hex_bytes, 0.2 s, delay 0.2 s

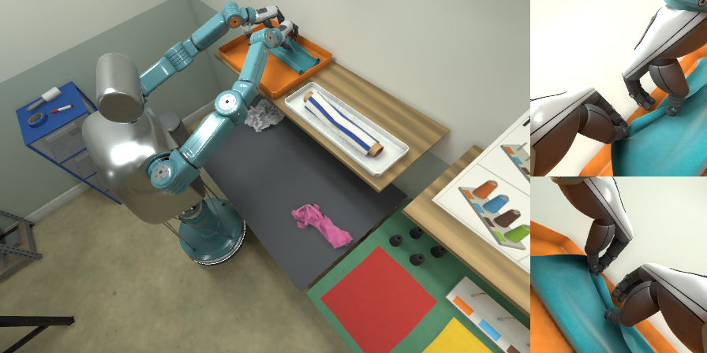R 23 637 1015, 30 87 40, 53 -49 69, 25, tips 15 27 125, 21 67 125, 4 67 126. L -12 617 1081, 49 85 19, -80 53 -30, 0, tips 14 -37 125, 18 -50 125, 4 -48 126. Base. Camera 1073, -11 86 50, 99 13 0

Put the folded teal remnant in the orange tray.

77B7DE7FC7F87E2844BC3800800800800800800800800800800800800800800800FEF800800800800800800800800800800800800
